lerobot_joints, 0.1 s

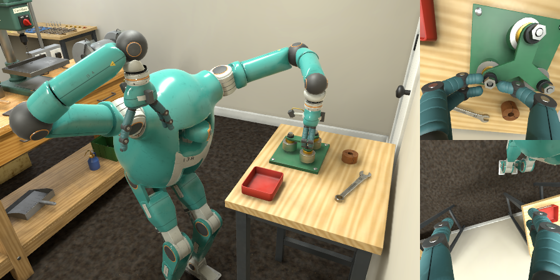R joints 171 103 -96 123 137 -115 -28, 280 -299 1161, 0 0 -100, 0 100 0, 126, tips 0 -75 146, 12 74 147, -12 74 147. L joints 114 82 -81 111 -76 87 164, 472 258 938, -1 0 -100, -34 94 1, 21, tips 0 20 130, 12 -18 130, -12 -18 130. Torso joints 401. Base. Camera 957 -749 1591, -61 62 -50, 73 68 -5
{"right_j1.pos": 170.8, "right_j2.pos": 103.1, "right_j3.pos": -95.5, "right_j4.pos": 122.7, "right_j5.pos": 136.9, "right_j6.pos": -115.0, "right_j7.pos": -27.7, "right_grip.pos": 100, "right_thumb_x.pos": 0.0, "right_thumb_y.pos": -74.9, "right_thumb_z.pos": 145.6, "right_index_x.pos": 11.5, "right_index_y.pos": 73.6, "right_index_z.pos": 146.7, "right_middle_x.pos": -11.5, "right_middle_y.pos": 73.6, "right_middle_z.pos": 146.7, "left_j1.pos": 114.3, "left_j2.pos": 82.2, "left_j3.pos": -80.9, "left_j4.pos": 111.3, "left_j5.pos": -76.2, "left_j6.pos": 87.0, "left_j7.pos": 164.1, "left_grip.pos": 17, "left_thumb_x.pos": 0.0, "left_thumb_y.pos": 19.8, "left_thumb_z.pos": 129.5, "left_index_x.pos": 11.5, "left_index_y.pos": -18.1, "left_index_z.pos": 130.4, "left_middle_x.pos": -11.5, "left_middle_y.pos": -18.4, "left_middle_z.pos": 130.1, "t1.pos": 401.5, "forward.pos": 0.0, "left.pos": 0.0, "turn_left.pos": 0.0}

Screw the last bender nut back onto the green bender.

{"right_j1.pos": 170.7, "right_j2.pos": 103.1, "right_j3.pos": -95.5, "right_j4.pos": 122.7, "right_j5.pos": 136.9, "right_j6.pos": -115.0, "right_j7.pos": -27.7, "right_grip.pos": 100, "right_thumb_x.pos": 0.0, "right_thumb_y.pos": -74.9, "right_thumb_z.pos": 145.6, "right_index_x.pos": 11.5, "right_index_y.pos": 73.6, "right_index_z.pos": 146.8, "right_middle_x.pos": -11.5, "right_middle_y.pos": 73.6, "right_middle_z.pos": 146.8, "left_j1.pos": 114.3, "left_j2.pos": 82.2, "left_j3.pos": -80.8, "left_j4.pos": 111.3, "left_j5.pos": -76.1, "left_j6.pos": 87.0, "left_j7.pos": 163.9, "left_grip.pos": 15, "left_thumb_x.pos": 0.0, "left_thumb_y.pos": 16.7, "left_thumb_z.pos": 129.5, "left_index_x.pos": 11.5, "left_index_y.pos": -15.6, "left_index_z.pos": 130.4, "left_middle_x.pos": -11.5, "left_middle_y.pos": -16.5, "left_middle_z.pos": 130.1, "t1.pos": 401.5, "forward.pos": 0.0, "left.pos": 0.0, "turn_left.pos": 0.0}
